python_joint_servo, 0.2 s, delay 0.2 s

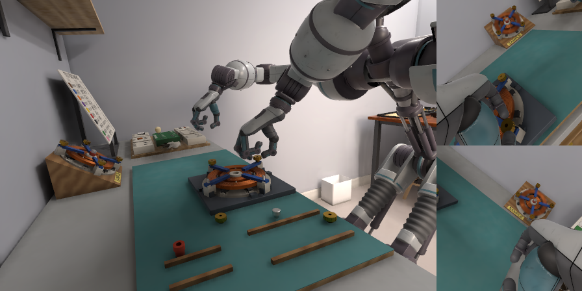R joints 149 84 -115 124 73 -59 37, 640 -386 121, 0 1 -100, 99 16 0, 17, tips 24 32 133, 26 85 135, 9 55 92. L joints 152 26 -124 132 57 -60 104, 585 -34 70, -2 -1 -100, -97 23 1, 13, tips 24 -34 133, 26 -82 135, 9 -54 93. Torso joints 361. Base. Camera 923 626 313, -30 -92 -25, -94 33 -9
right.servo_j([2.607, 1.459, -2.001, 2.168, 1.273, -1.029, 0.640])
right.gripper.move(0.017)
right.move_thumb(0.024, 0.032, 0.133)
right.move_index(0.026, 0.085, 0.135)
right.move_middle(0.009, 0.055, 0.092)
left.servo_j([2.658, 0.460, -2.159, 2.303, 0.991, -1.046, 1.822])
left.gripper.move(0.013)
left.move_thumb(0.024, -0.034, 0.133)
left.move_index(0.026, -0.082, 0.135)
left.move_middle(0.009, -0.054, 0.093)
torso.move(0.361)
base.move(0.000, 0.000, 0.000)

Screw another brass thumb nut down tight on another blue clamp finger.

right.servo_j([2.605, 1.458, -2.003, 2.168, 1.271, -1.027, 0.642])
right.move_thumb(0.023, 0.031, 0.133)
right.move_index(0.025, 0.085, 0.135)
left.servo_j([2.608, 0.226, -2.064, 2.148, 1.415, -1.549, 2.559])
left.move_index(0.025, -0.082, 0.135)
torso.move(0.362)
